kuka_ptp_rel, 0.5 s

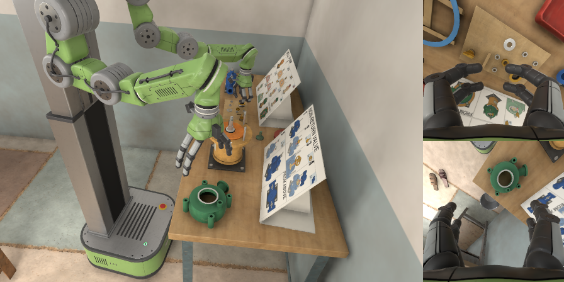R joints 13 -20 94 41 113 156 51, 478 -290 306, 0 0 -100, 65 76 0, 126, tips 18 -74 147, 18 74 147, -18 74 147, -18 -74 147. L joints 31 8 48 29 147 105 60, 499 442 89, -1 -1 -100, -56 83 0, 35, tips 19 25 131, 18 -25 131, -18 -25 131, -18 25 131. Torso joints 819. Base. Camera 606 -866 836, -15 77 -62, 97 23 5

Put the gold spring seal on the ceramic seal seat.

R: PTP_REL {A1 0.11, A2 -0.15, A3 0.02, A4 0.13, A5 0.07, A6 -0.04, A7 -0.06}
L: PTP_REL {A1 6.91, A2 22.86, A3 -25.43, A4 -9.74, A5 7.08, A6 -16.79, A7 3.56}
L: GRIP(35.2)
